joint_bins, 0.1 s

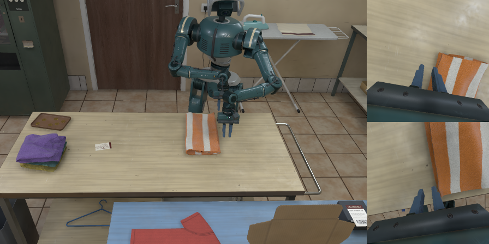R joints 64 -8 -86 88 57 -93 67, 349 145 952, 11 6 -99, 43 -90 0, 20. L joints 59 37 -64 82 -129 85 -115, 575 249 950, 26 11 -96, 43 -90 1, 20. Torso joints 491. Base. Camera 1956 550 2050, -75 -30 -59, -39 92 3

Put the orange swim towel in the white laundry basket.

128 128 127 126 128 127 127 111 127 126 128 126 128 125 128 110 128 128 128 128
